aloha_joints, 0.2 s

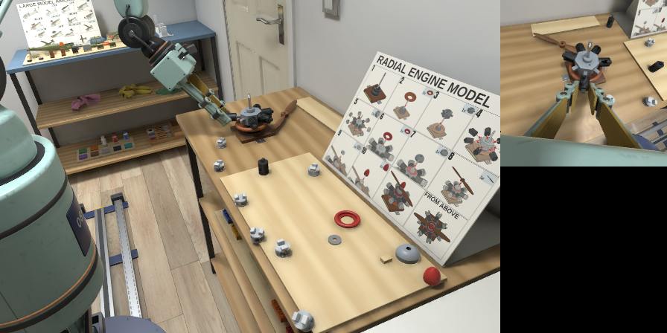R joints -48 47 136 70 -39 5, 569 298 863, 55 -27 -79, -44 -90 0, 25. Torso joints 166. Camera 292 -753 1353, 26 80 -53, 93 -36 -9
[-0.833, 0.821, 2.377, 1.216, -0.675, 0.089, 0.14, 0.166]

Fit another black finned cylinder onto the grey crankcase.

[-0.826, 0.823, 2.374, 1.210, -0.679, 0.088, 0.13, 0.166]
